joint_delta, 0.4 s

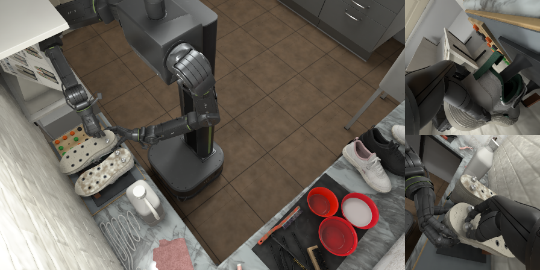R joints 80 38 -119 111 63 -25 13, 395 -43 186, -6 0 -100, 29 96 -2, 3, tips 6 27 105, 21 48 105, 5 38 59, -9 35 52, -18 34 47. L joints -16 5 -32 83 -16 27 -83, 390 -30 125, 100 -4 7, 4 100 0, 66, tips 13 7 104, 18 -70 106, 4 -73 106, -10 -75 103, -23 -72 92. Torso joints 861. Base. Camera 463 710 1271, -32 -37 -87, -76 65 0

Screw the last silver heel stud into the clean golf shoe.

R500500500500499500501497t511512495i494490495m500500500r500500500l500500500 L500500500501500499501485t498467502i500520497m500515497r500505500l500503501 B500500500
